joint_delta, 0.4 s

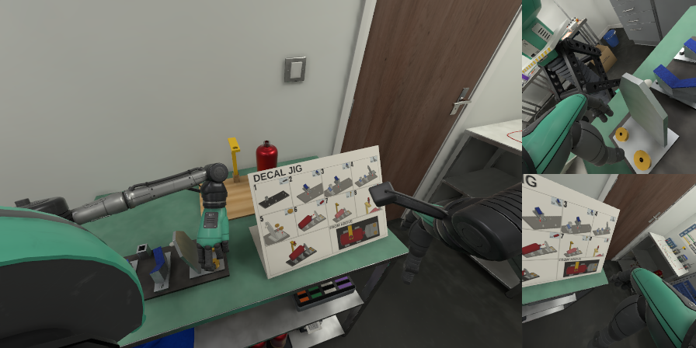R joints 38 23 -38 128 18 -112 48, 424 -75 236, 0 0 -100, 100 0 0, 96, tips 15 -12 123, 21 106 124, 4 106 125, -13 107 122, -28 104 102. L joints 25 64 -35 101 95 -107 -124, 306 330 77, 0 0 -100, 88 47 0, 56, tips 15 -11 126, 23 -85 128, 6 -80 127, -10 -38 75, -21 -37 63. Torso joints 332. Base. Head 30 34. Camera 97 44 584, 69 41 -60, 50 -87 -2

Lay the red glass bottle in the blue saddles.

Rt500500500 L500500500500500500500540t501523497i498479496m498474498r497438548l492435540 B500500500
